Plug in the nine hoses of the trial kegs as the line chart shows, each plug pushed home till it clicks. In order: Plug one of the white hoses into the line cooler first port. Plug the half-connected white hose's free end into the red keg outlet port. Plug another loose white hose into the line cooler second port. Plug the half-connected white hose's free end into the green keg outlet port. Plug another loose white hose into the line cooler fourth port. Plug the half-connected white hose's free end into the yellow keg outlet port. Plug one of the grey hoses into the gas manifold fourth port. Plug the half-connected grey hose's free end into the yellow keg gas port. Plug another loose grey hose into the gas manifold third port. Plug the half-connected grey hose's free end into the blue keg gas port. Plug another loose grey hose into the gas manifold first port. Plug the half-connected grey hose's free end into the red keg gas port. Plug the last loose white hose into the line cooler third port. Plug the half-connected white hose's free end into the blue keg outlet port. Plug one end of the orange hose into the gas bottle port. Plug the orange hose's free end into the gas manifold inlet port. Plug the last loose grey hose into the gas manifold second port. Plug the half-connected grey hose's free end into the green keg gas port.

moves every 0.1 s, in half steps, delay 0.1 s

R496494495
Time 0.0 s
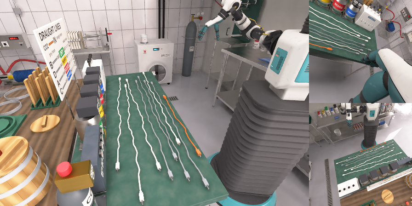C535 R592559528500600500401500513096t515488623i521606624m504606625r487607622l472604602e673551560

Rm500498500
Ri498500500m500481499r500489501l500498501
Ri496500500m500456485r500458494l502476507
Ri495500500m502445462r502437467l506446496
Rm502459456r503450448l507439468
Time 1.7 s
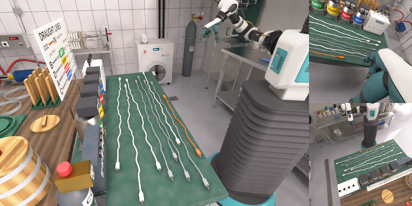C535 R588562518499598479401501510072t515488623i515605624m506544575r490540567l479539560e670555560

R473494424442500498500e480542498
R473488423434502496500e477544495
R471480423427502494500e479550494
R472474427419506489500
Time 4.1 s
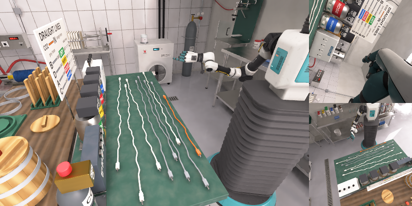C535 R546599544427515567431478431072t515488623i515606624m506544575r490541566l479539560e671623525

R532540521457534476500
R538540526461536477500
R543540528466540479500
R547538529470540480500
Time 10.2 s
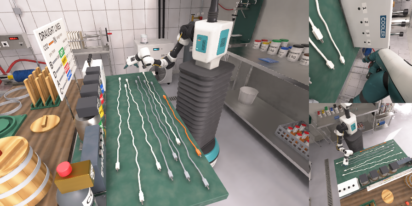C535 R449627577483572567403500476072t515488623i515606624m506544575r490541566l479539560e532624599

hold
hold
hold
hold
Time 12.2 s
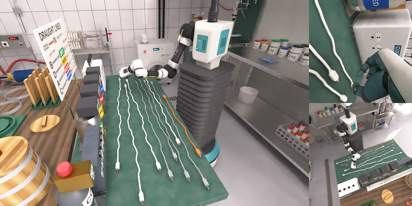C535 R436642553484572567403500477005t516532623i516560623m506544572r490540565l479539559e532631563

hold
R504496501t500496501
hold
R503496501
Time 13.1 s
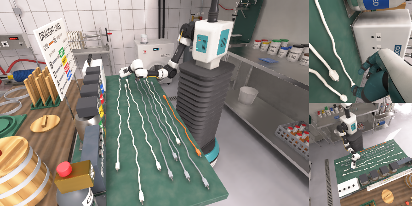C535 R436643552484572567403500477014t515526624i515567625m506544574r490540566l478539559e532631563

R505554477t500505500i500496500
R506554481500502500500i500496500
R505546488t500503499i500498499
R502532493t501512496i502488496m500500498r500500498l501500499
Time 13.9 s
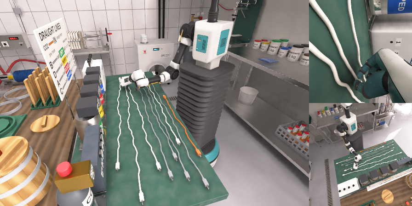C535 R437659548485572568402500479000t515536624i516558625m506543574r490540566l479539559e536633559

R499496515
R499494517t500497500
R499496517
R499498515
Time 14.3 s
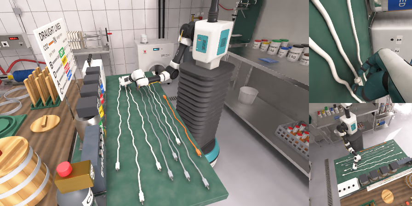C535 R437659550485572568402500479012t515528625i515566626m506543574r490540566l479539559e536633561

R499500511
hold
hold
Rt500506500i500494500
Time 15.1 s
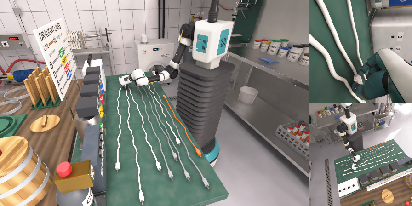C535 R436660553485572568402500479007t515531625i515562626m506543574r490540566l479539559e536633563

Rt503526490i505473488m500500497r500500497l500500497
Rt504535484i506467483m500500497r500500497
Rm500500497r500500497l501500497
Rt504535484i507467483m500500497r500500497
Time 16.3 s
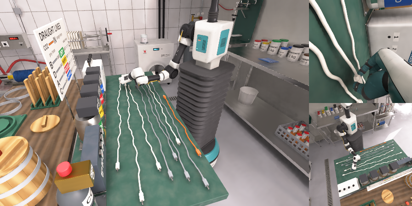C535 R436656553485572568402500478004t515533624i516560626m506544565r490541557l479540552e535632563

R499454496500480500500
R498464494500472500500
R496470493500468500500t505533484m500500499r500502499
R494474494500464500500
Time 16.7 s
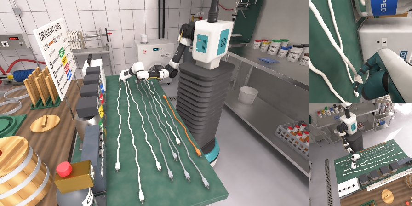C535 R435647552476572565406500465004t515533624i516560626m507545563r490542557l478541551e535632567

R496478493500462500500
R496478493501460502500
R494478496500460500500
R494478496500462500500
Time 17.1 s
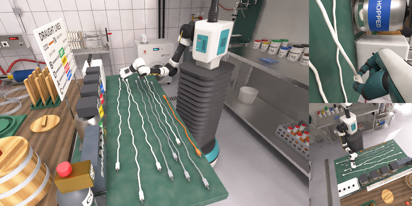C535 R433643550459572556419500441004t515534624i516560626m507545563r490543556l478541551e535632576

R494478494500462500500
R494480494500462500500
R492478494498460501500
R492480496498460501500
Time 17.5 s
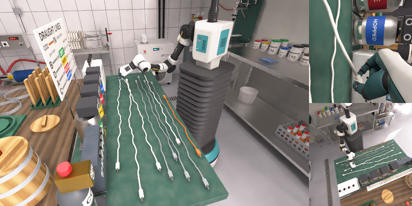C535 R430639549445571543438500421004t515534624i515560626m507545563r490543556l478541551e532628589

R492478496500462500500
R492478494499462498500
R492478494499460498500
R492478494500460500500
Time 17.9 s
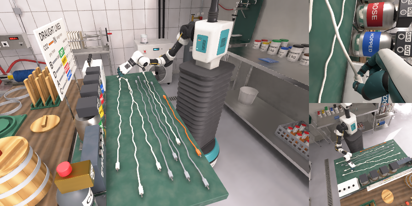C535 R428635547435572526463501407004t515534624i515560626m507545563r490543556l478541551e527619604

R490478495500462500500
R490478495497462499500
R490480495497462499500
R488482495500462500500
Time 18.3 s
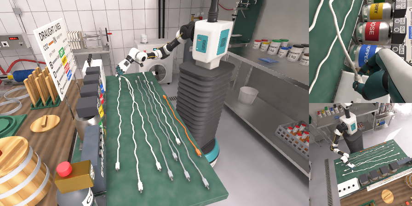C535 R426631545431572507490501401004t515534624i515560626m507545563r490543556l478541551e520605616

R486486496500464500500
R484494495500468500500
R479504492499474498500
R476518491499482498500
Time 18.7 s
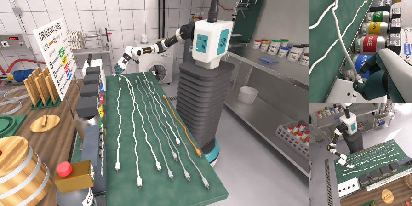C535 R423629544431571490515501401004t515534624i515560626m507545563r490543556l478541551e514596620

R476524491500488500500
R480524492500494500500t503532485i507465481l500501500
R487516494
R497506497
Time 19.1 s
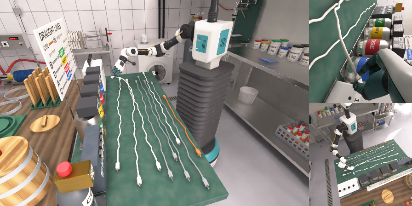C535 R417634542433572483525500403004t515534624i515560626m507545563r490543556l478542551e512602611

R502498499
hold
hold
hold
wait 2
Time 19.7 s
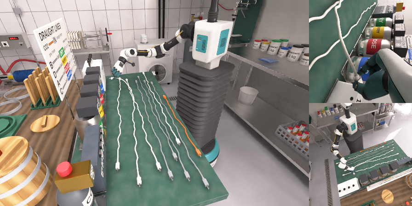C535 R417635542433572483525500403004t515534624i516560626m507545563r490543556l478542551e511603610

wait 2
R495502504500498500500
R486510509
R475518514501498497500
R469524516503496495500
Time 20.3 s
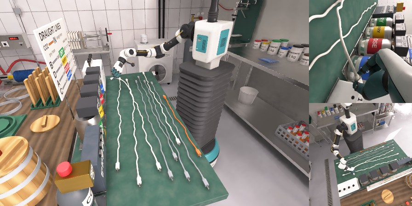C535 R415637543433572482526500403004t515534624i516560626m507545563r490543556l478542551e511604608

R467520515
R469514508501498497500
R472504503
R477498495
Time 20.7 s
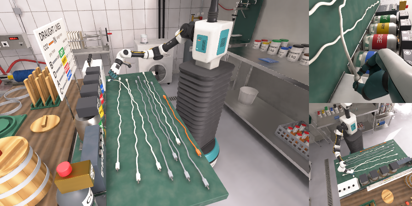C535 R408642546435574482528500404004t515534624i516560626m507545563r490543556l478542551e506605600

R482496495
R486496494500498500500
R486494496500494500500
R486494494500492500500
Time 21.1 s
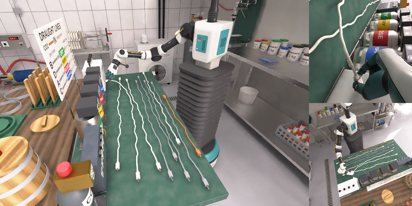C535 R403642545436574481528500404004t515534624i516560626m507545563r490543556l478542551e503604594

R484494495500492500500
R484494495501492502500
R481496494501492502500
R479496492499492503500
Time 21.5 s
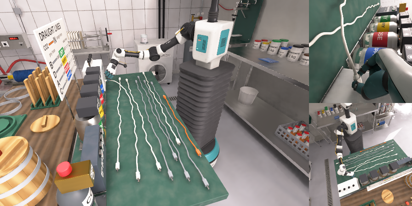C535 R401642544437575478534500406004t518534624i516560626m507545563r490543556l478542551e499602589

hold
R487496494501498502500
Rt500533485i506466482
hold
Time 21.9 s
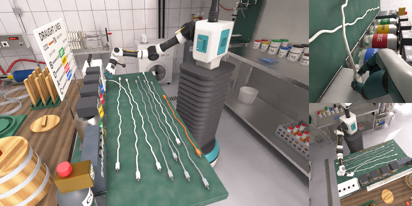C535 R400642544438575475538500407004t519534624i516560626m507545563r490543556l478542551e496600586

hold
R497498497499512503500
R506500498499520503500t499525490i504473488
R508500498499516503500t500509497i501490497
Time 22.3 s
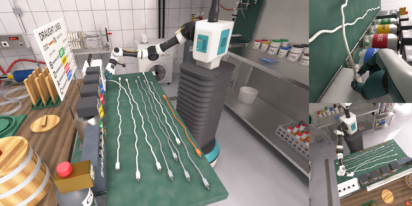C535 R400642544438575477535500406004t519534624i516560626m507545563r490543556l478542551e497601587

Rt502499500i500501500
R503498497500502500500t502498500i499503500
Rt502496500i500505500
Rt499494500i499508500m500499505r500498503l501498503
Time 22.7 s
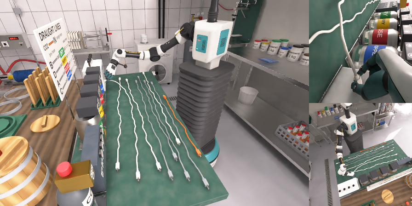C535 R401642544436574481529500404008t518531624i516562626m507545563r490543556l478542551e500603590

Rt497494500i499506500m500499504l500499503
Rt496497500i499503500m500499509r500498507l500499504
R504494501m500500505r500500504l500499502
R507490502t499501500i500499500m500501504r500500503l501498504
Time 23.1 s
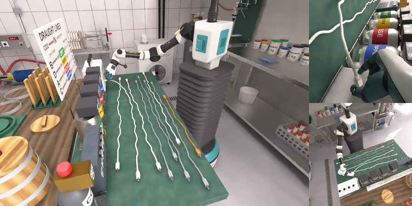C535 R401642544436574481529500404017t517525624i515569626m507543568r490541560l478541554e500603590

R509482501m500500502r500500502
R518470505m500500502r500500502l501499503
R530460507r500500502
R545452511m499500502r500500502l500500502
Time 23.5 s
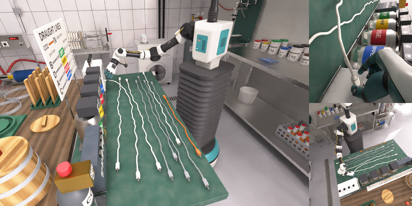C535 R402639544436574481529500404015t516526624i515568626m507543572r490541564l479539558e502603593

R556452505497502499500
R562466484496508493500m500500501r500499501
R564482458492514488500
R561498436488520483500
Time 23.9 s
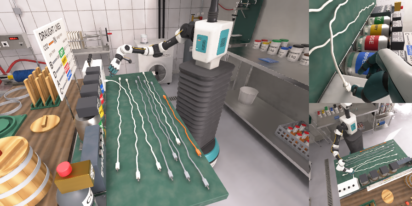C535 R413631545437575482526499403015t516526624i515568626m506543574r490541566l478539560e507600608

R561508421487522479500
R559512416487524479500
R557510416487524479500
R556510421487524479500
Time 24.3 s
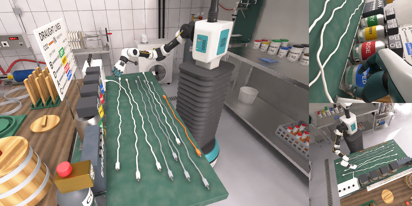C535 R425633530445582484510488401015t516526624i515568626m507543574r490540566l478539560e513610603

R553508428488522481500
R540506447491516486500
R525502467493510492500
R512498486497506497500
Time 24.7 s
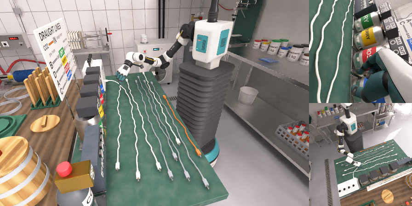C535 R436635516454588485493479402015t516526624i515568626m507543574r490540566l478539560e520622589

R505498496
hold
hold
hold
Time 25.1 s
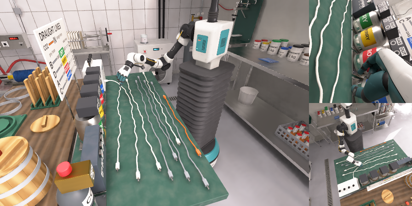C535 R437636514455588485490478403015t516526624i515568626m507543574r490540566l478539560e521623587

B501504500
B503511500
B506520500
B508528499
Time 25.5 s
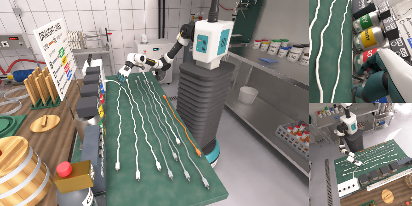C535 R438636512455588485490478403015t516526624i515568626m507543574r490540566l478539560e522623585

B511536499
B513543499
B515549499
B516554499
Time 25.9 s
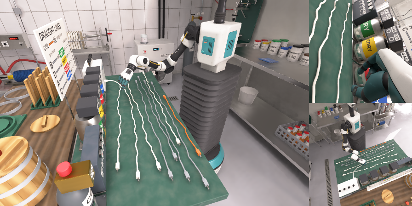C535 R444636496455588485490478403015t516526624i515568626m507543574r490540566l478539560e528623571

B517559499
B518564499
B520567499
B521569499
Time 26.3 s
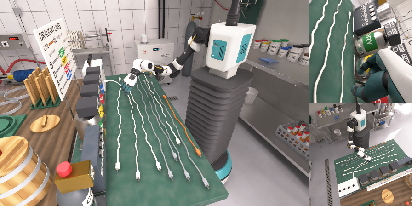C535 R454636472455588485489478403015t516526624i515568626m507543574r490540566l478539560e537623548

B521570498
R500498500 B520571498
B520569499
B520567499
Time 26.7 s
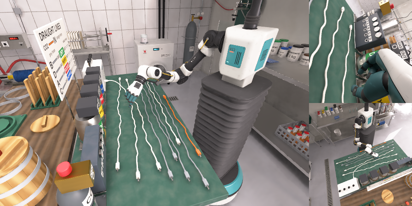C535 R464636444455588486489478403015t516526624i515568626m507543574r490540566l478539560e548623520

B519564499
B517560499
B516556499
B515549499
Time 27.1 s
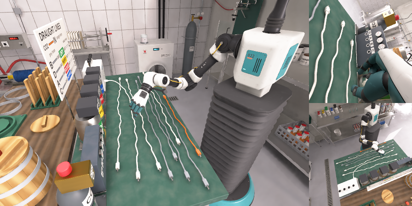C535 R474636418455588486488478403015t516526624i515568626m507543574r490540566l478539560e558623493

B513544499
B511537499
B508529499
B506521500
